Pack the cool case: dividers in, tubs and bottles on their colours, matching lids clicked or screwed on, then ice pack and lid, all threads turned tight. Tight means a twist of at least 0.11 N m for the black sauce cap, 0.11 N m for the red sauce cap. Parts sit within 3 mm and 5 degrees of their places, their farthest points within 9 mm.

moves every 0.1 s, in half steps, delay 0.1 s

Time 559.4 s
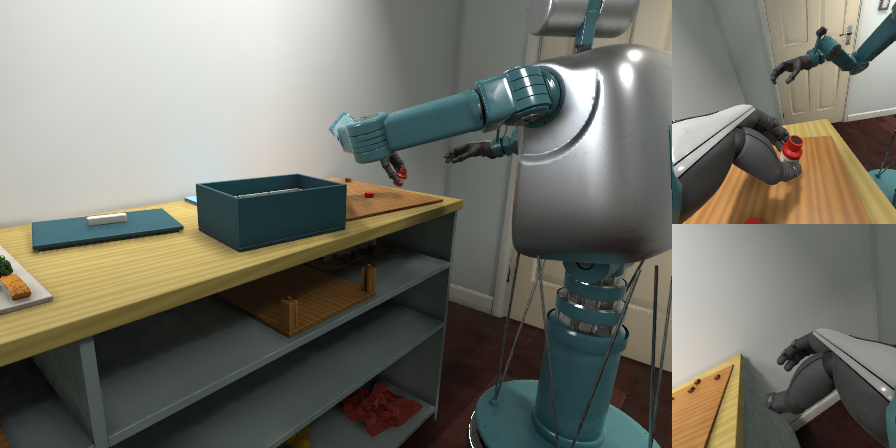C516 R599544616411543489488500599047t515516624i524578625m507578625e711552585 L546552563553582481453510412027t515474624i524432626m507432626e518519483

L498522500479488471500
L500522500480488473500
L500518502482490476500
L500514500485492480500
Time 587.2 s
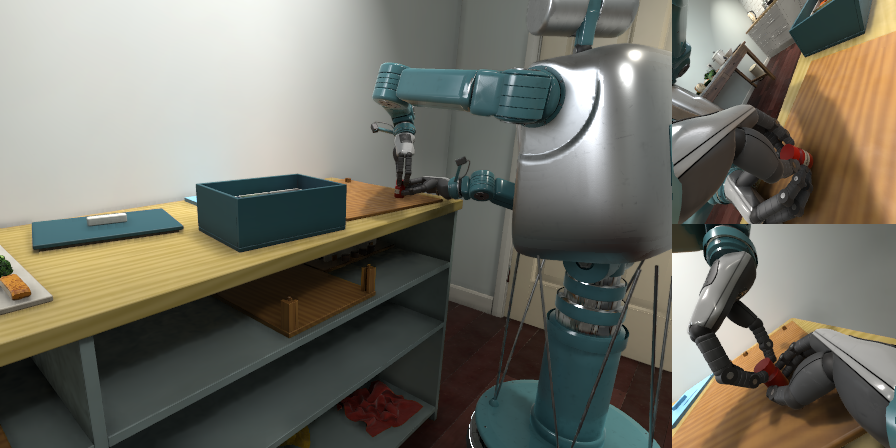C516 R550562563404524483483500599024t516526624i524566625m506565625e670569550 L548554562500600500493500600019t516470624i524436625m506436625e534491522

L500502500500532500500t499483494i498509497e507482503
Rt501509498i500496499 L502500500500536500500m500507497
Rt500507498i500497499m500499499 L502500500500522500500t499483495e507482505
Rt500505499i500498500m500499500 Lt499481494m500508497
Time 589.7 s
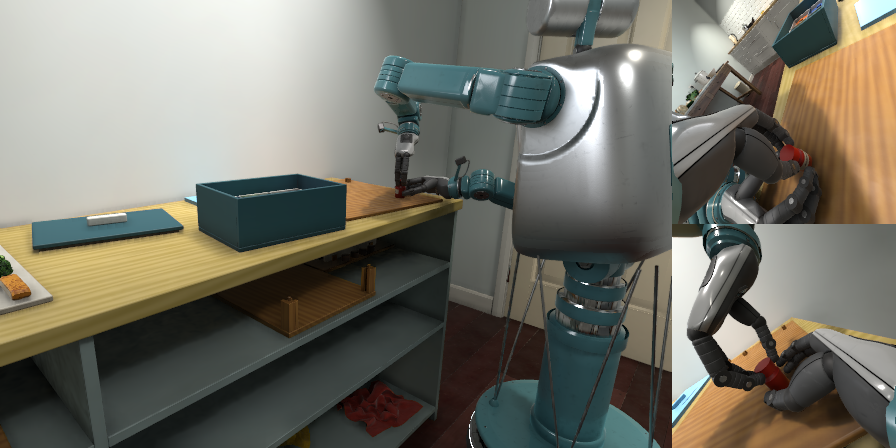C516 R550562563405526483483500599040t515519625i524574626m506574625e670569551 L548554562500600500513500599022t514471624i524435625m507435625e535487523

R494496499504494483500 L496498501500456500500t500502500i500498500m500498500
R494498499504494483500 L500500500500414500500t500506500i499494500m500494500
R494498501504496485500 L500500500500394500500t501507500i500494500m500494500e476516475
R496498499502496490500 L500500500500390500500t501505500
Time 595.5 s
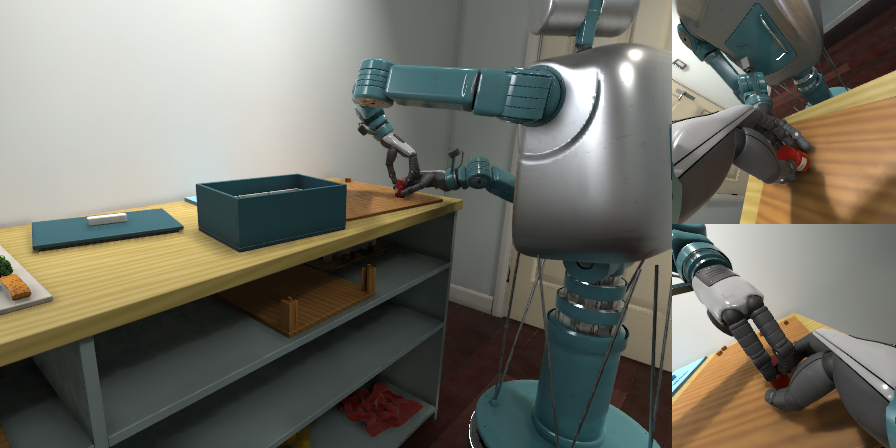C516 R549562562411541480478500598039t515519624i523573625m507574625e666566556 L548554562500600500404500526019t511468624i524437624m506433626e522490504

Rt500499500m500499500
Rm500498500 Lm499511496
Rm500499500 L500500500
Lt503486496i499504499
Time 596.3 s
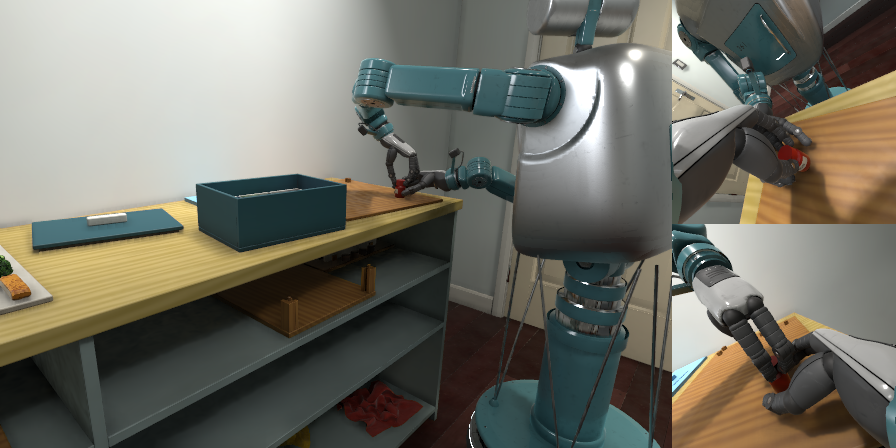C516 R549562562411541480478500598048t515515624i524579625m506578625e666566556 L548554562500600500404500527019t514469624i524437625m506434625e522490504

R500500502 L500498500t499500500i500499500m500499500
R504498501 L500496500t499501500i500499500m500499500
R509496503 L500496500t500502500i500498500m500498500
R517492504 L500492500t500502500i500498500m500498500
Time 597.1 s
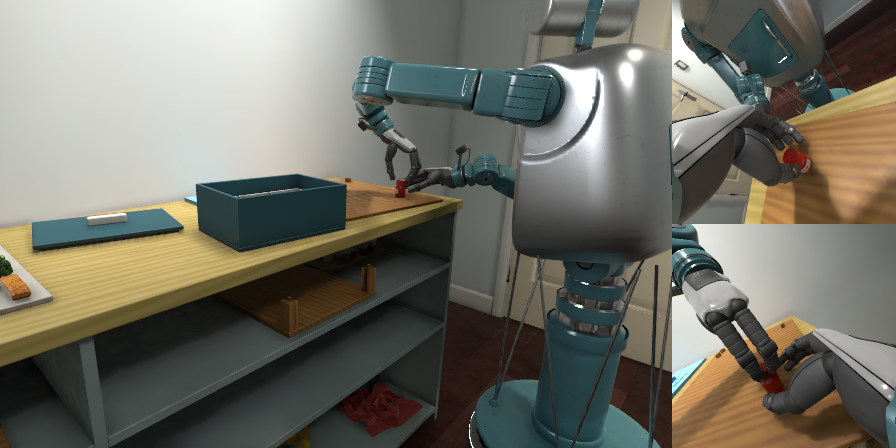C516 R555559564411541480478500598048t515515624i524579625m506578625e670567559 L548549562500600500404500526035t514477624i524429625m506427626e522488503

R510432502e482490515 L500408500t501502500
R500420500e462486514 L500442500
R498418500e455484513
R498418500e453480513
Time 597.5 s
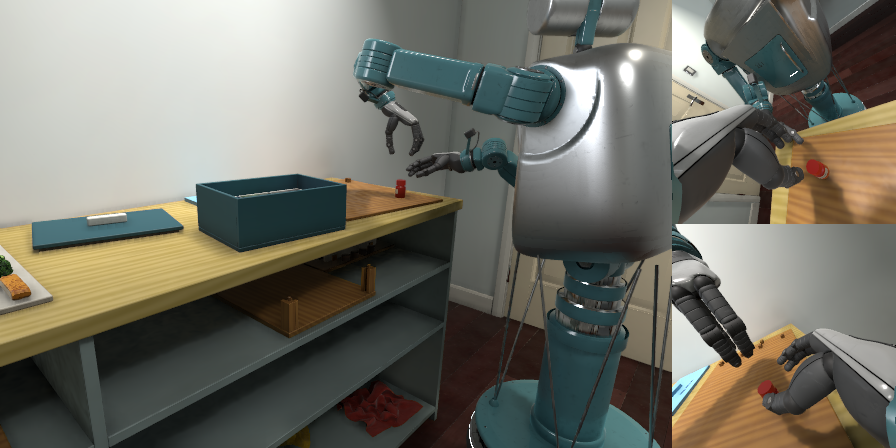C516 R559546565411541480478500598048t515515624i524579625m506578625e669565562 L548532562500600501404499526042t515481624i524425626m507424626e523480502

R500422500e455474523
R502450500e471480523 L500500500
R500482500e488492512
hold
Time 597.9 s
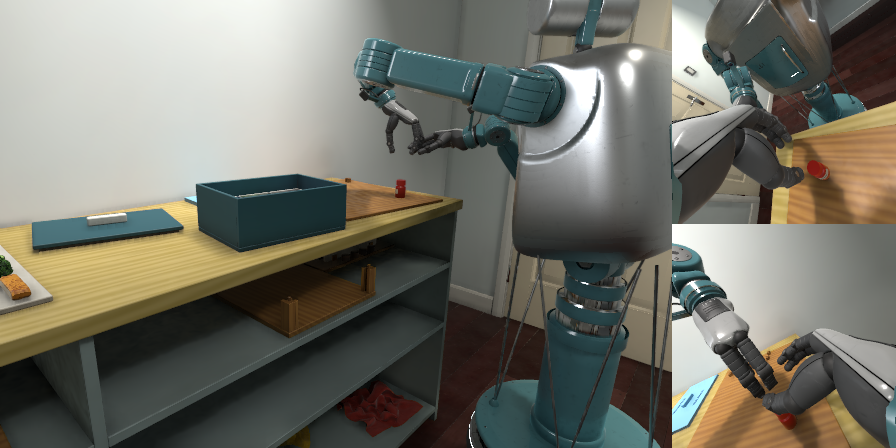C516 R559532565411541480478500598048t515515624i524579625m506578625e660561566 L548532562500600500404500527042t515482624i524425626m507424626e523480502

hold
hold
hold
B500502500
B504509500
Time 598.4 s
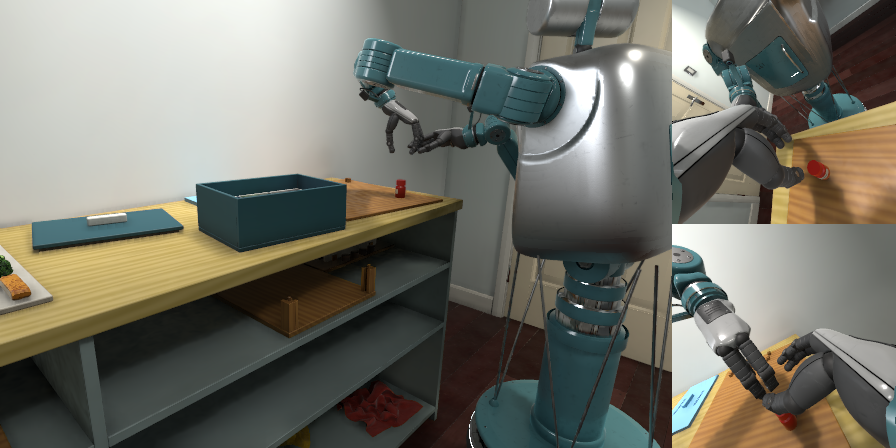C516 R559532565411541480478500598048t515515624i524579625m506578625e660561566 L548531562500600500404500527042t515482624i524425626m507424626e523480502

B511521499
B518535499
B522544498
B523546498
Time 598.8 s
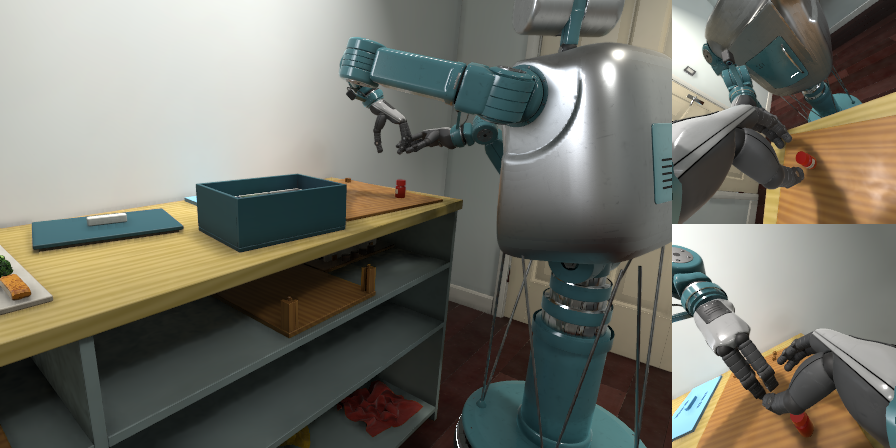C516 R547532563411541480478500598048t515515624i524579625m506578625e651561565 L536531560499600500404499527042t515482624i524425626m507424626e513480501

B521541498
B515530499
B508516500
hold
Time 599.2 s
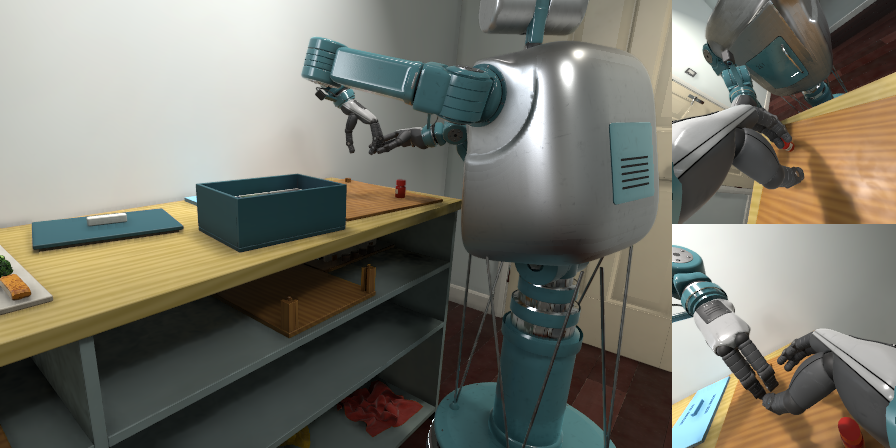C516 R530532561411541481479500598048t515515624i524579625m506578625e631561562 L518532558500600500404500527042t515482624i524425626m507424626e494480499

hold
hold
hold
hold
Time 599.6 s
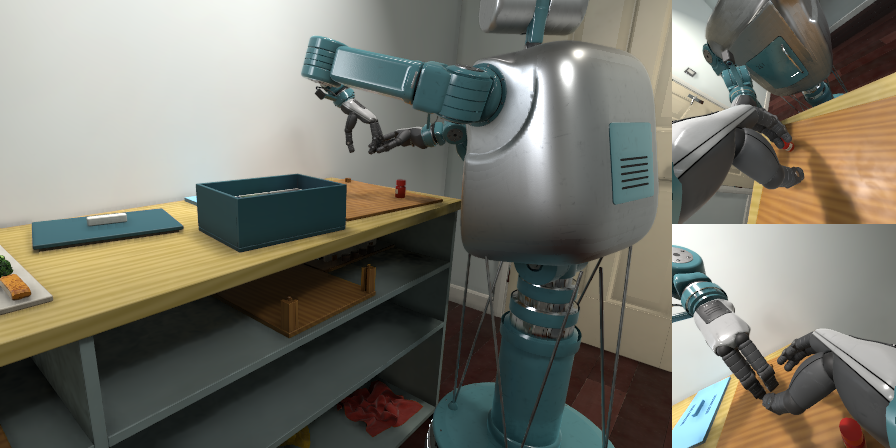C516 R530532561411541481479500598048t515515624i524579625m506578625e630561562 L518531558500600500404500527042t515482624i524425626m507424626e493480499

hold
R519498503
R536496511
R551494531
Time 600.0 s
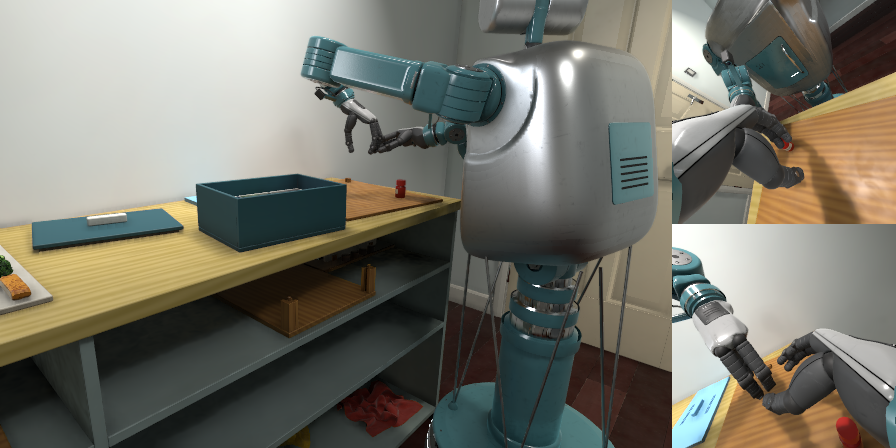C516 R531531561411541481479500598048t515515624i524579625m506578625e631561562 L518532558500600500404500527042t515482624i524425626m507424626e493480499

R556490552e553492555
R554488577e562478578
R551486596e565476567
R550486602
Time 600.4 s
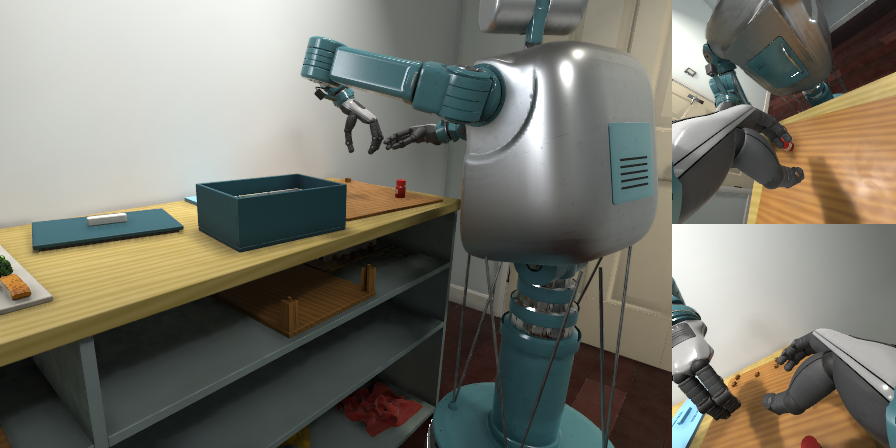C516 R543529574411541481479500598048t515515624i524579625m506578625e642560572 L518531558500600500404500527042t515482624i524425626m507424626e492480499

R554484601500500498500
R557484599
R561484596e581466544
R568486591e588462537
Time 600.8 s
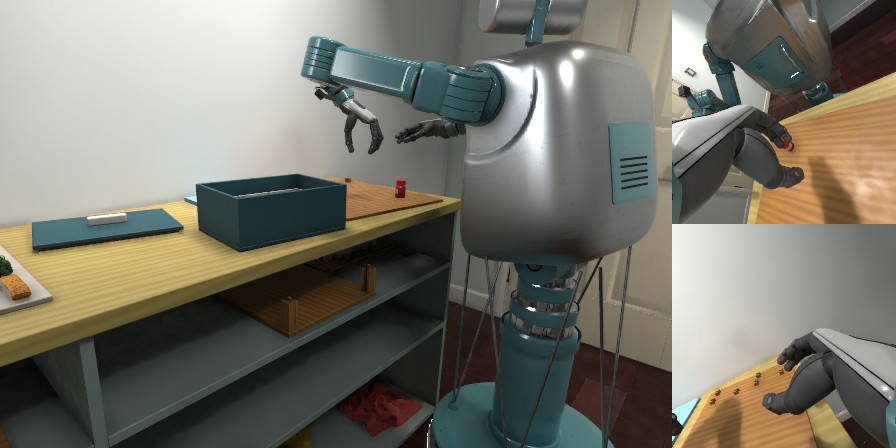C516 R555526595411542480478500598048t515515624i524579625m506578625e656555582 L518532558500600500404500527042t515482624i524425626m507424626e493480499

R574484588e591458529
R579486581502500498500
R584486574
R591486569
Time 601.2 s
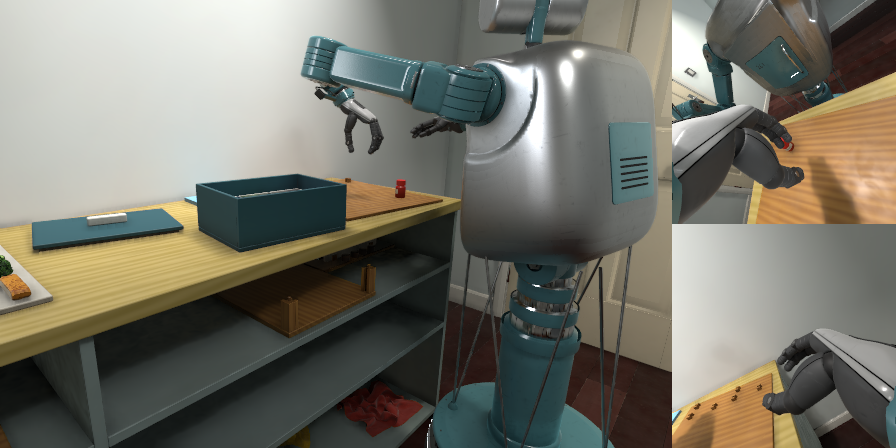C516 R568523611412542480478500598048t515515624i524579625m506578625e675546588 L518531558500600500404500527042t515482624i524425626m507424626e493480499

R595486565
R598486558
R599486554
R596486548
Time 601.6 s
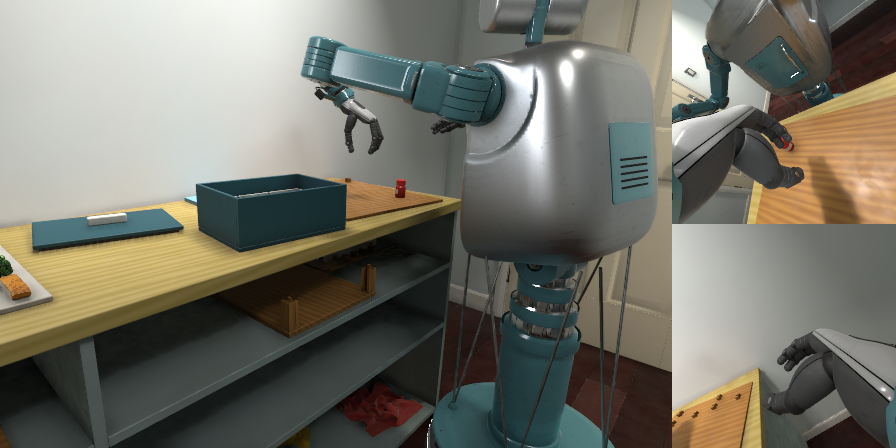C516 R591520625412543481478500598048t515515624i524579625m506578625e697535587 L518532558500600500404500527042t515482624i524425626m507424626e493480499

R591488543500500498500
R578488535
R565490529
R545494519
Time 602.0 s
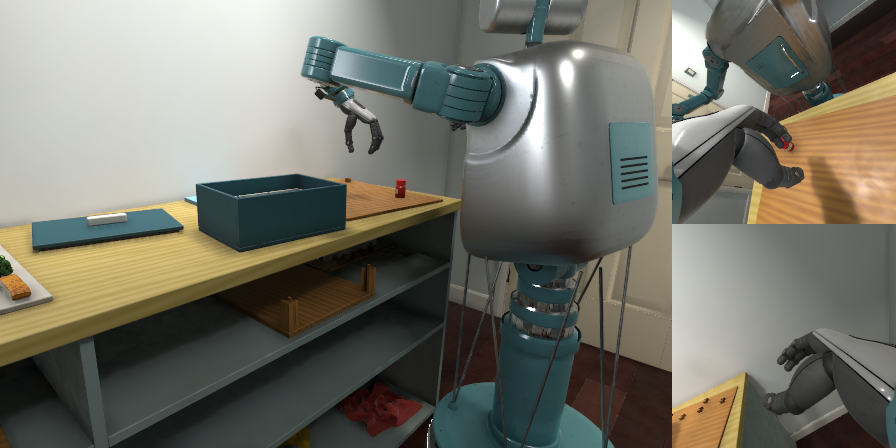C516 R607518633412543481478500598048t515515624i524579625m506578625e712522580 L518531558500600500404500527042t515482624i524425626m507424626e493480499

R530498512
R515498506
hold
hold
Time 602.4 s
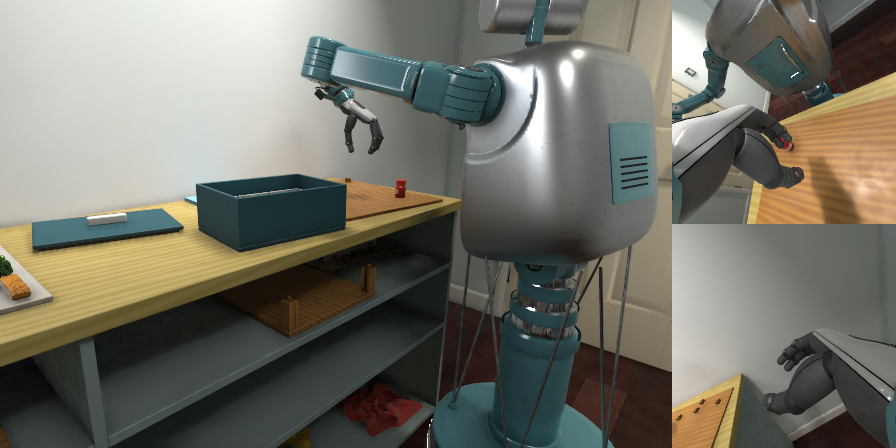C516 R614517636412543481478500598048t515515624i524579625m506578625e714523578 L518531558500600500404500527042t515482624i524425626m507424626e493480499

hold
Lt500501500i500498500m500501499
Lt500507501i498491501m499510495
Lt500518501i495480501m498523480
Lt500525499i493475498m499529462
Lt500523498i493480497m501519457
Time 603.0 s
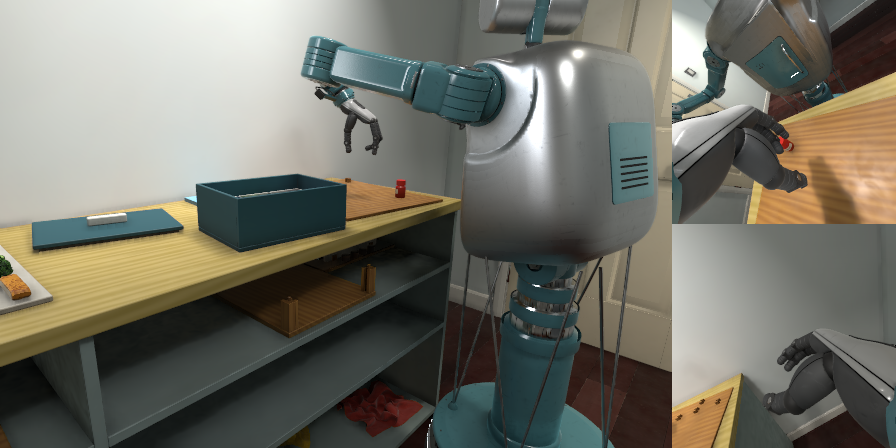C516 R614517636412543481478500598048t515515624i524579625m506578625e714523578 L518531558500600500404500527052t515494626i521409627m505443611e493480499

Lm501507473
hold
Li500499500m500500497
hold
hold
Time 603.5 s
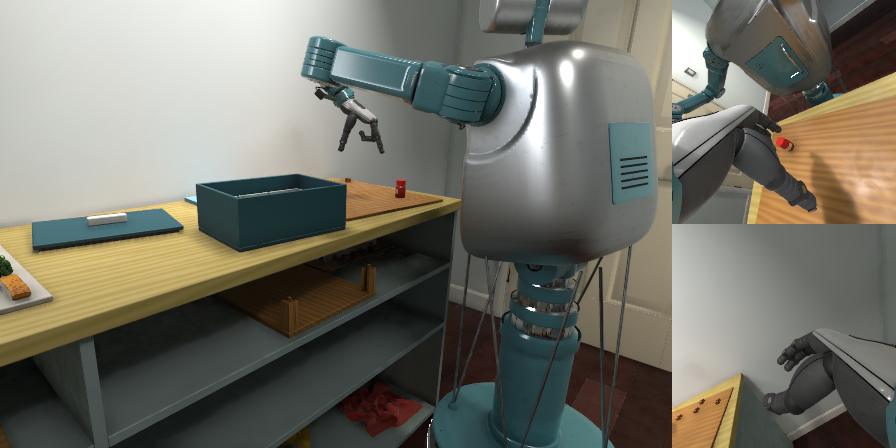C516 R614517636412543481478500598048t515515624i524579625m506578625e714523578 L518531558500600500404500527072t515512623i515394624m506456576e493480499

L508502501496496501500t500493501i500503501
L517504504492490501500t500487502i500508502
L529506508486484502500t500485501i500511501
L538508510480480503500t500488500i500513500
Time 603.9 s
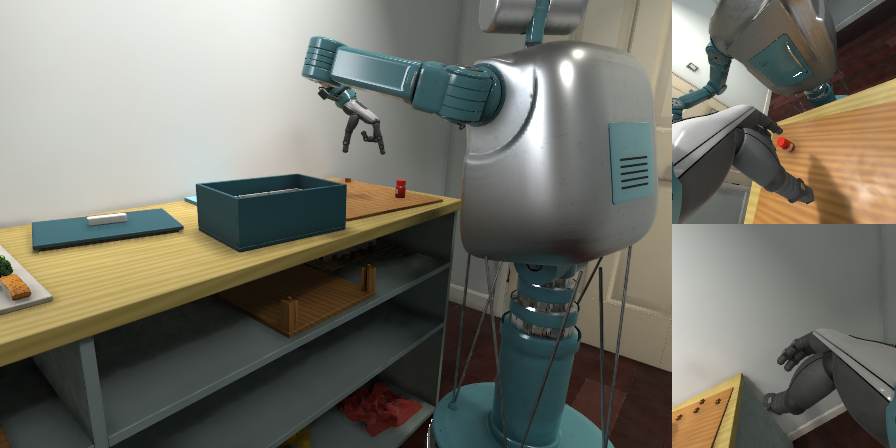C516 R614517636412543481478500598048t515515624i524579625m506578625e714523578 L520532558499600496403500523060t515503625i515400625m506456575e493480500

L546510511476476504500t500490500i500511500
L548510513476472504500t500488500i500512500
L550510513476470502500t500488500i500513500
L550512513474470500500t500495500i500511500e514516526
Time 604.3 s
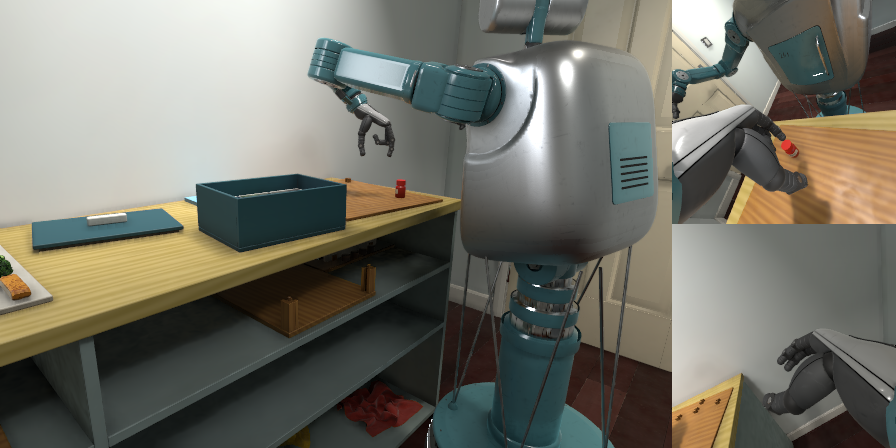C516 R614517636412544481478500598048t515515624i524579625m506578625e714523578 L530534560499598479400500505037t515488625i515417625m506456575e496480505

L550514513473470498500t500498500i500505500e510532525
L548516513475472496500t500498500i500502500e510534525
L546520511477474495500e507538517
L542524510479476495500t500494499i500508499m500500499e506536515
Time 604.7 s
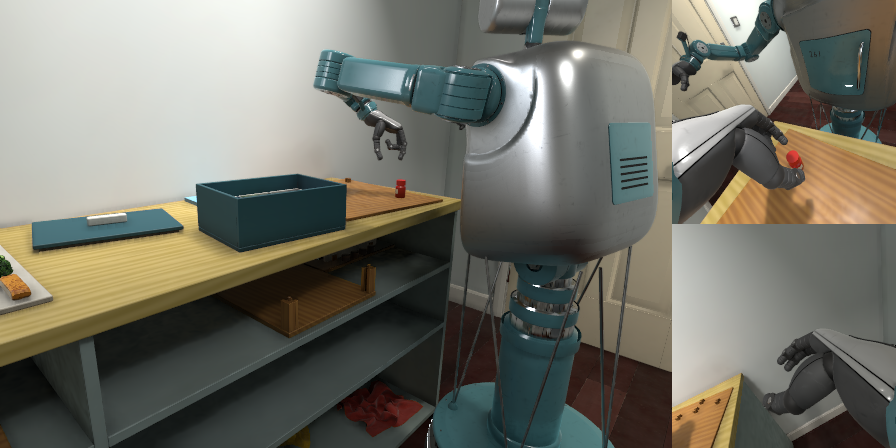C516 R614517636412544481478500598048t515515624i524579625m506578625e714523578 L541537562506592462401500484028t515483625i516424625m506456575e499485511

L533530507483480494500t500499500i499501500e506532511
L525534506487484496500
L514532502493490497500i500497500
L506528501
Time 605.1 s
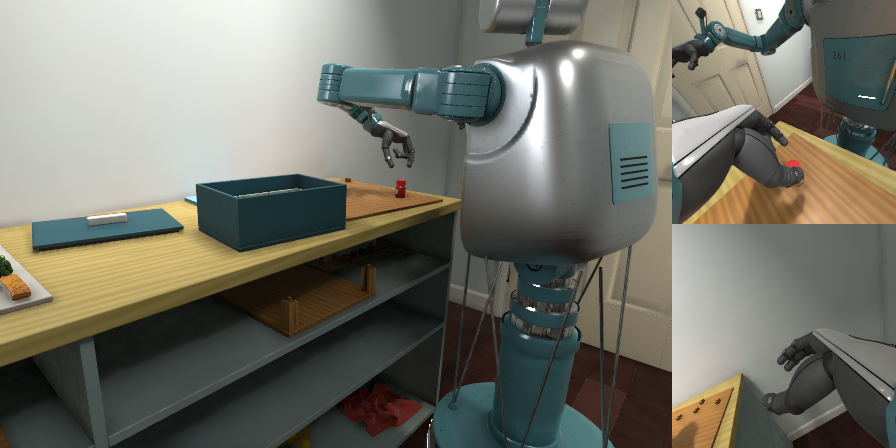C516 R614516636412543481478500598048t515515624i524579625m506578625e714523578 L548543563515587453404500471025t515481625i515426625m506456574e500492514

L500516500500500500500
L500508500
hold
hold
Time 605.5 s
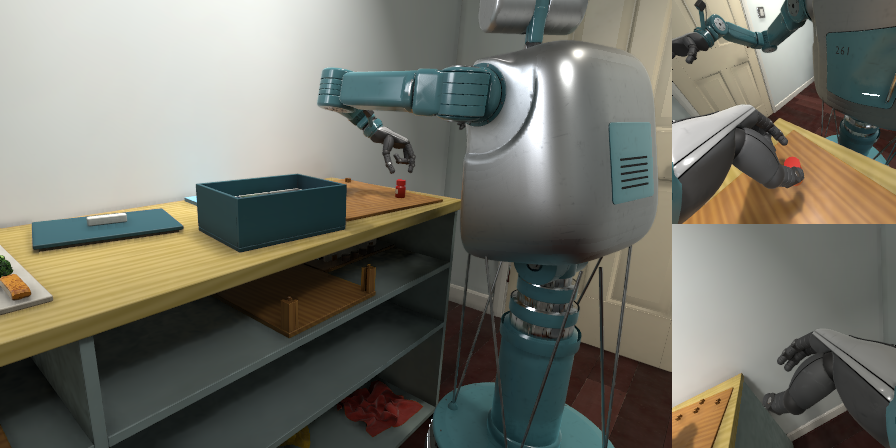C516 R614517636412543481478500598048t515515624i524579625m506578625e714523578 L548546563515587452405500470026t515482625i515425625m506456574e500494514

hold
L500518500
L500536500
L500538500
L500528500t500496500i499502501
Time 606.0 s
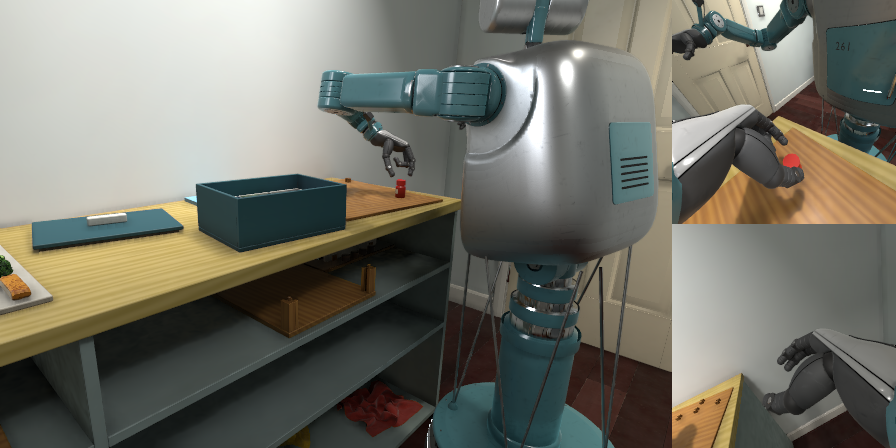C516 R614517636412543481478500598048t515515624i524579625m506578625e714523578 L548550563515587452405500470026t515482625i515425625m506456574e501496514

L500518500t500494500i499507501
L500510500t500494500i500510500
L500504500t500495500
Lt500495500m500500501
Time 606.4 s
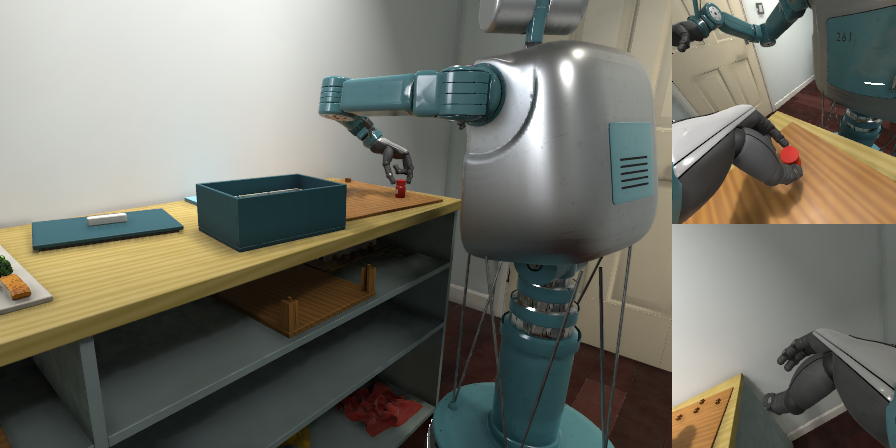C516 R614517636412543481478500598048t515515624i524579625m506578625e714523578 L548554563515587452405500470020t515477625i515429626m506456574e501499515

Lt500497499i500505499m501500500
Lt501491497i502511497m500500498
Lt502484495i503518494m500500497
L500496500t502482495i503518494m500500497
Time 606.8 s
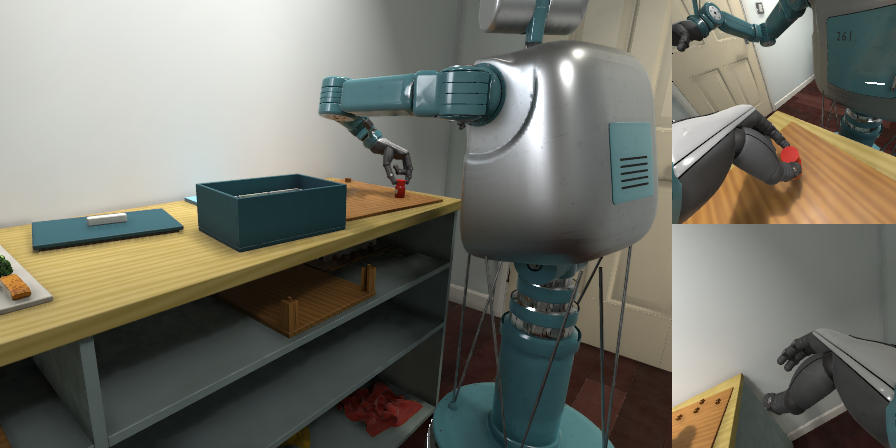C516 R614517636412543481478500598048t515515624i524579625m506578625e714523578 L548554563515587452405500470013t515474624i515435625m507456574e501499515

L498482498500498500500i502518494m500500497
L495464491500496500500m500500497e488474486
L479452471500488500500t502482495m500500497e467464454
L461448445500478500500m500500497e447464419
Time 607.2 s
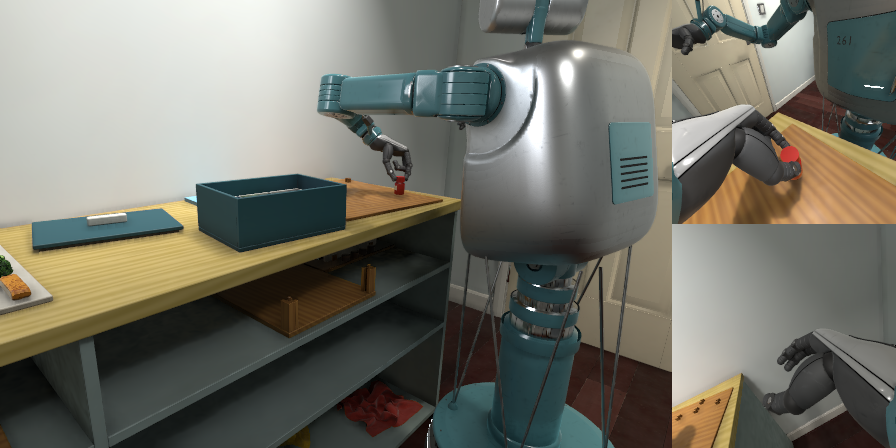C516 R614517636412543481478500598048t515515624i524579625m506578625e714523578 L547550562516587453405500469012t515473624i515437625m506456569e500497513

R500500500 L446454423500468500500e436470382
L438460410500462500500t502483495i503516495m500500497e441474361
L435466405500460498500e455480351
L435468405500460498500t501484495i502515495m500500497
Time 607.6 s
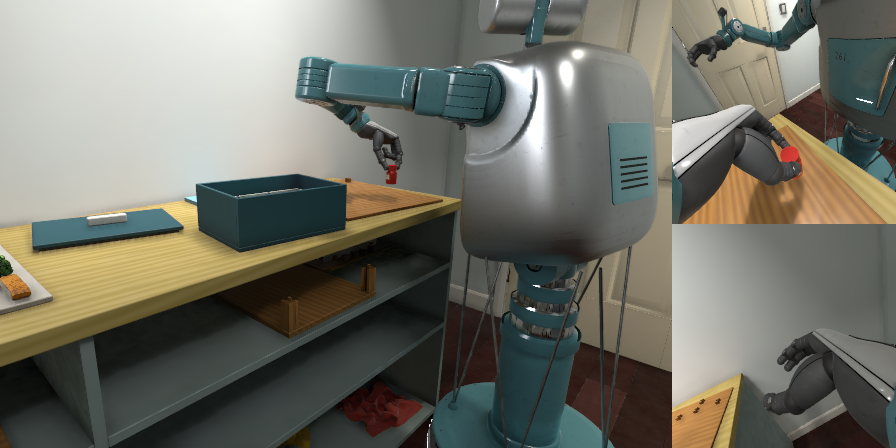C516 R614517636412543480478500598048t515515624i524579625m506578625e714524578 L538541548525587457414500450012t515473624i515437625m507456566e488490491

L435470403498460500500t501485496m500499498
L435472403498462500500
L433470405498462500500m500499499
L435470403498460498500t502486496i503515495
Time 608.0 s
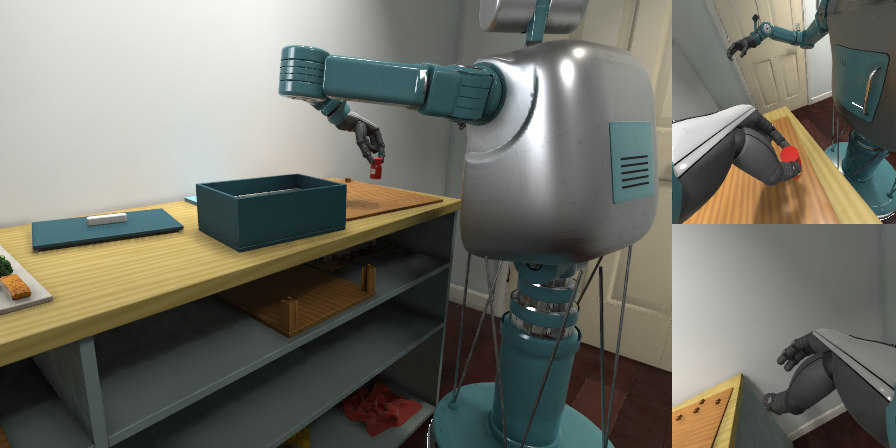C516 R614517636412543480478500598048t515515624i524579625m506578625e714523577 L524534528536587466432500427012t515473624i515436625m507455563e484489458

L435470403500460498500
L435470403500460500500i502514496
L433472403498462500500e560536398
L435474403498462500500t502484496i502516495e562540414
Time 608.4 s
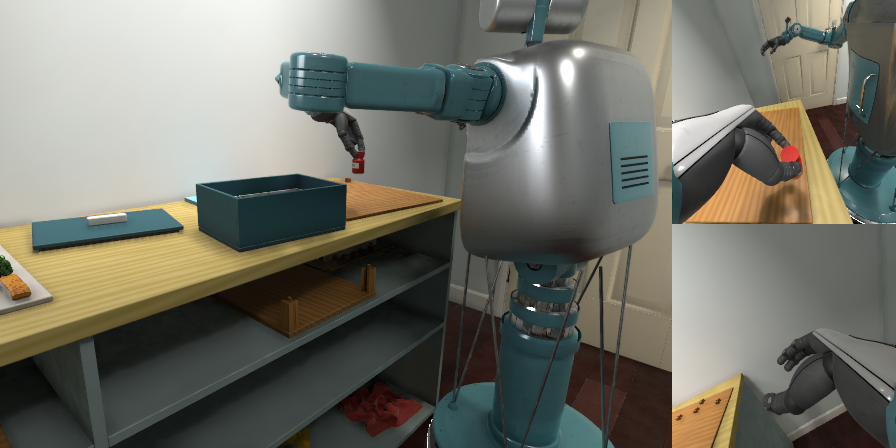C516 R614517636412543480478500598048t515515624i524579625m506578625e714523577 L513529511544587477453501412012t515473624i516437625m507455563e493495430

L438478408498462500500e557542433
L443482416498466500500t501486496i502515495e551534446
L453500430498472500500t501487497i502514496e542524459
L464516447500480500500t501488497i502513496
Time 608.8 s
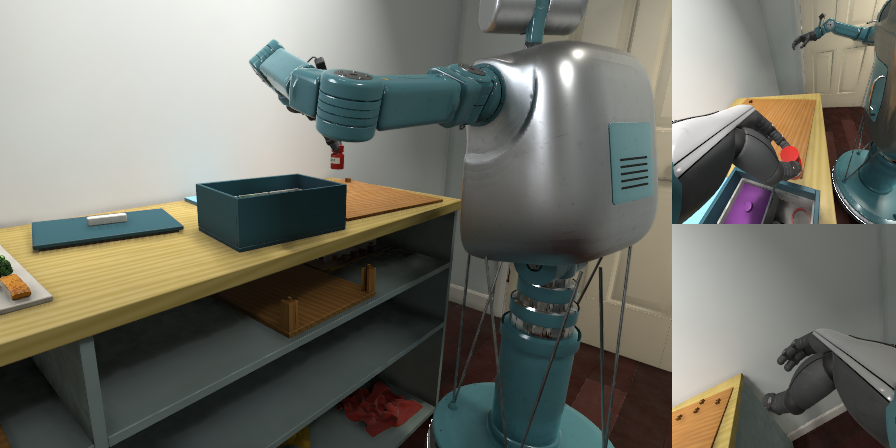C516 R614517636412543480478500598048t515515624i524579625m506578625e714523578 L500524492549587490479500402012t515473624i515436625m507455562e505503414

L477524469500488500500t501489497i502512496
L490522487
L497514496i502511497
L498506500498500500500t501486497i502513496
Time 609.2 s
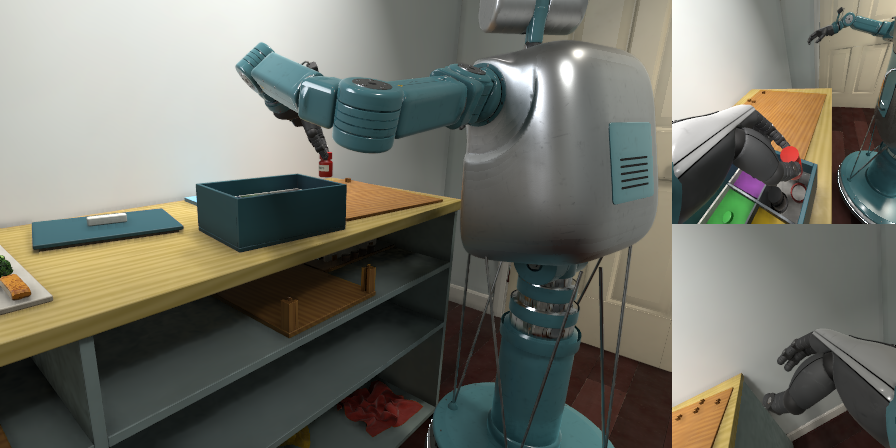C516 R614517636412543481478500598048t515515624i524579625m506578625e714523578 L493527483550587497492501400013t515473624i515437625m507455562e510505409

Lt502483496i503516495
hold
Lt501485496
Lt501486496i501514495
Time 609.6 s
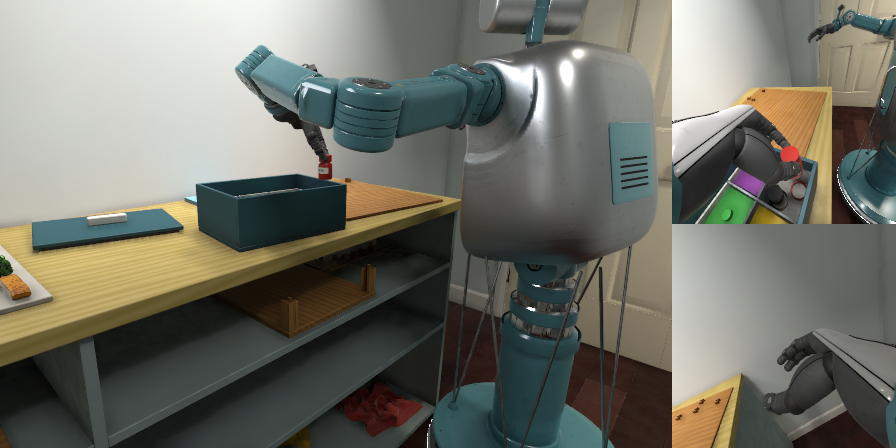C516 R614517636412543481478500598048t515515624i524579625m506578625e714523578 L493528482550587496492500400012t515473624i516436625m507455562e510505409

Lt502488497i501513496
Lt502489497i501512496
Li502511497
Lt501489497
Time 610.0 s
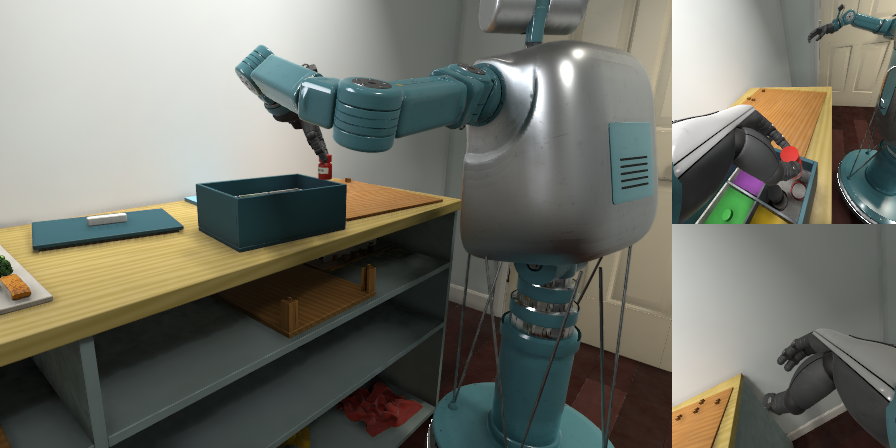C516 R614517636412543481478500598048t515515624i524579625m506578625e714523578 L493528483550587496492500400012t515473624i515436625m507455562e510505409

L500502500t501488497
L500516500502500502500t501487497i501513496
L502534502505500503500
L502554502
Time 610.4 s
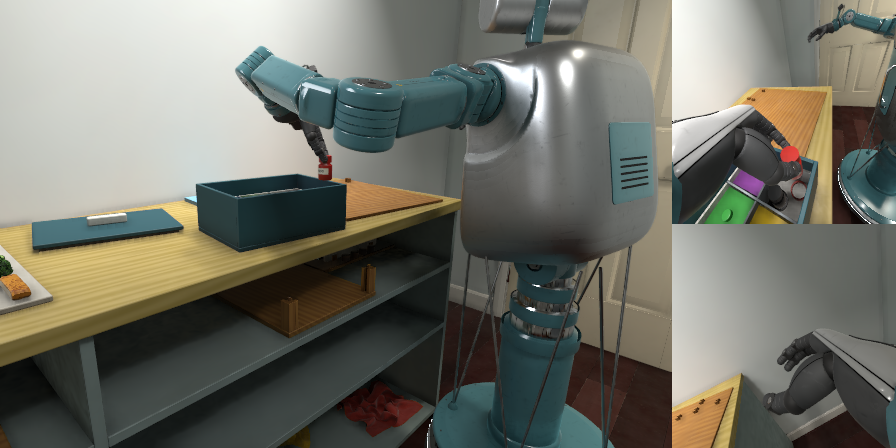C516 R614517636412543481478500598048t515515624i524579625m506578625e714523578 L493529483550587496492500400013t515473624i515436625m507455562e510505409

L500564500
L498568500
L500566500t501489497i502512496e504510499
L500554500
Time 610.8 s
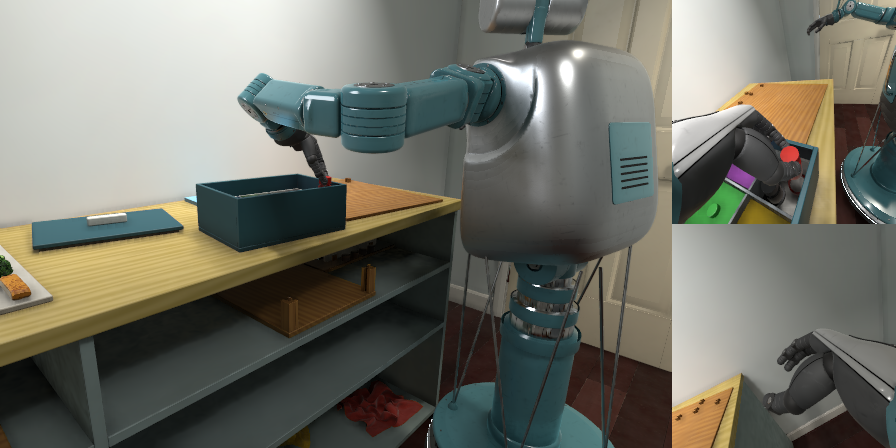C516 R614517636412544481478500598048t515515624i524579625m506578625e714523578 L493542483549587498492502400012t515473624i515436625m507455562e512506408

L500540500
L500526498t501486496i502513496
L500518498t502483495i503515495
L500512500t502482495i503517495
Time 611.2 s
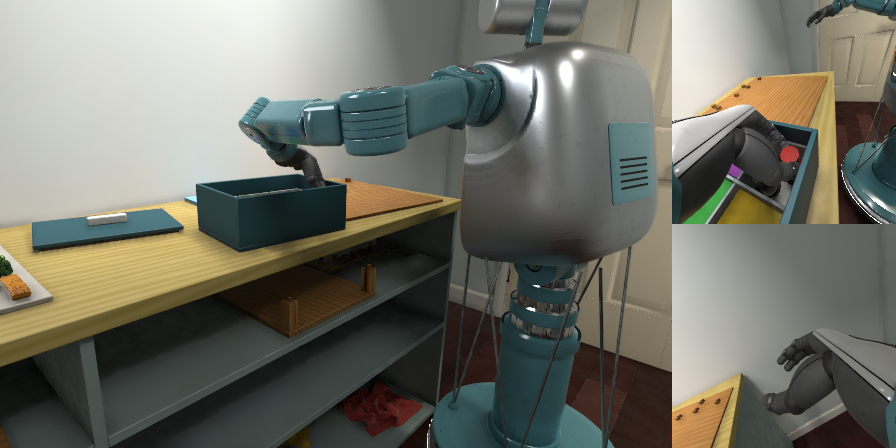C516 R614517636412544481478500598048t515515624i524579625m506578625e714523578 L493551483549587498492502400013t515473624i515437625m507455562e512507408

L500510502t502482495i503517494
L500510500i502518494
L500508500t502483495i502517494
L500504500t502484496i502516495
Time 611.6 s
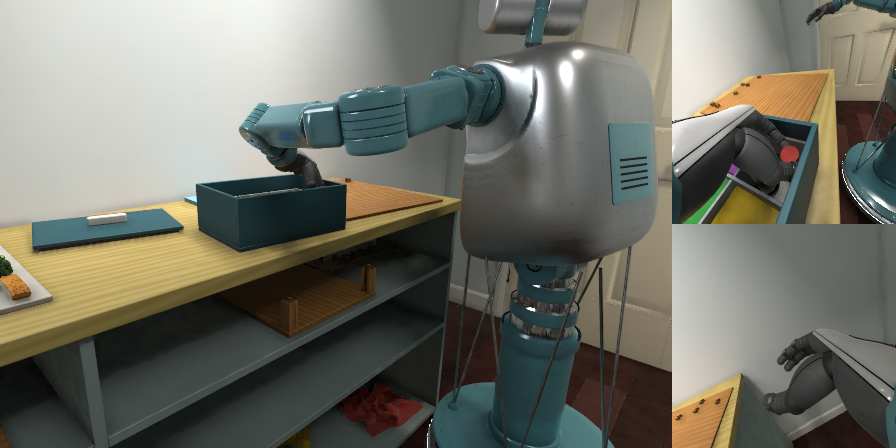C516 R614517636412544481478500598048t515515624i524579625m506578625e714523578 L493553483549587498492502400012t515473624i516437625m507455562e512507408

L500502500t502485496i503515495
Lt502486496i503514495
Lt501487497i502513496
hold
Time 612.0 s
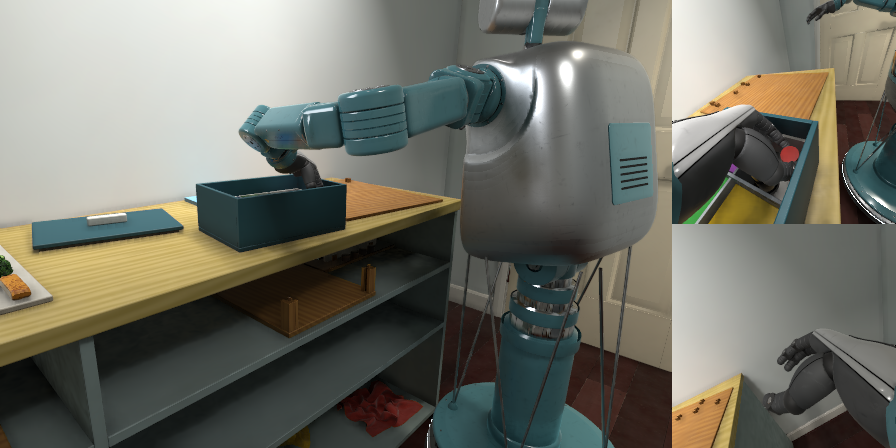C516 R614517636412544481478500598048t515515624i524579625m506578625e714523578 L493554483549587498492502400012t515473624i516437625m507455562e512507408

Lt501489497i501510497
Lt501497499i501503499
L500498500t500501500i500499500
Lt500501500i500498500
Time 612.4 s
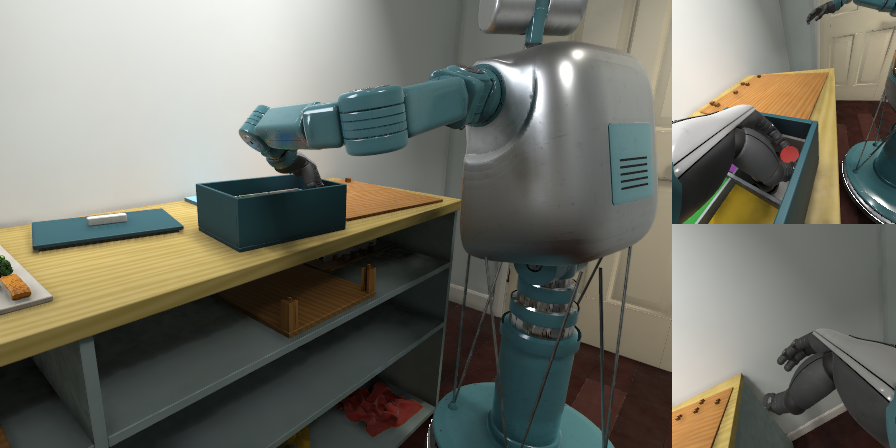C516 R614517636412543481478500598048t515515624i524579625m506578625e714523578 L493554483549587498492502400013t515474624i516437625m507455562e512507408

Lt500502500i500498500
Lt501503500i501497500
L500498500t501503500
L498494500t501503500i500496500
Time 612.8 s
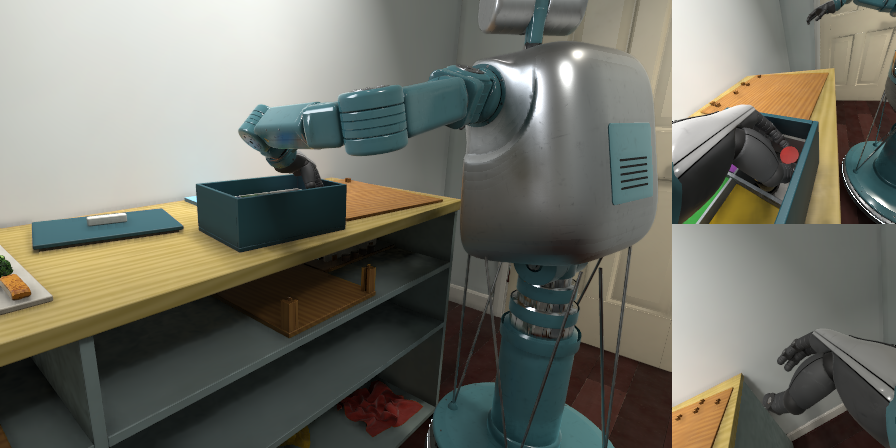C516 R614517636412544481478500598048t515515624i524579625m506578625e714523578 L493554483549587498492502400015t514475624i516435625m507455562e512507408

L496488501t502503500
L490482501t502503500i500497500
L488472502
L492446501t500500501m500501502
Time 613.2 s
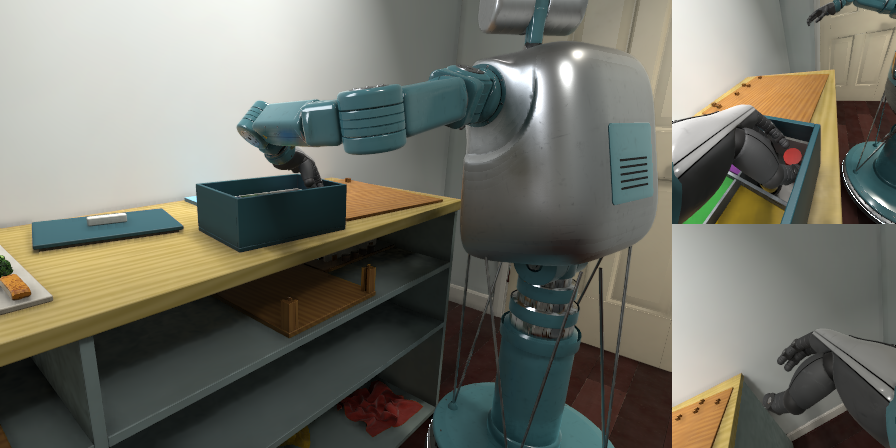C516 R615517636412543481478500598048t515515624i524579625m506578625e714523578 L492552483549587498492502400020t515478624i516432625m507455562e512507408

L498424500i499499501m500501507
L500414500t499498500m500502507e495500505
L500420500i499499500m500501507
L500450500m500500505
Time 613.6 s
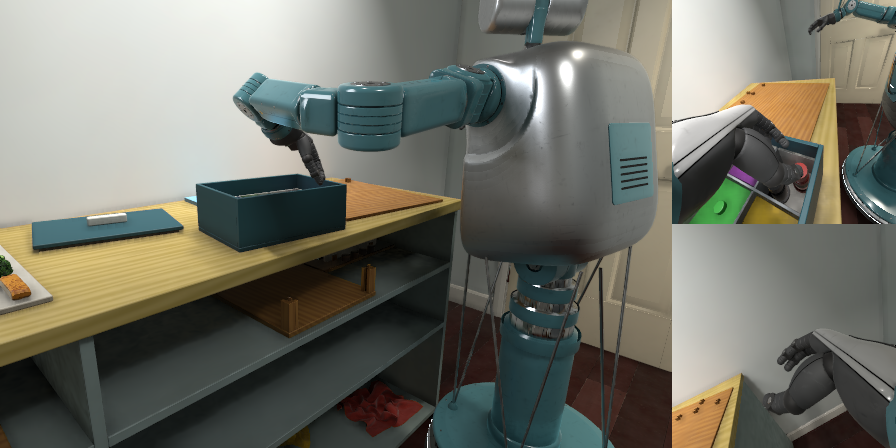C516 R615517636412543481478500598048t515515624i524579625m506578625e714523578 L491538483548587498492502400020t515478624i515430626m507457568e511506409

Lm500500502
Lm500500502
hold
hold
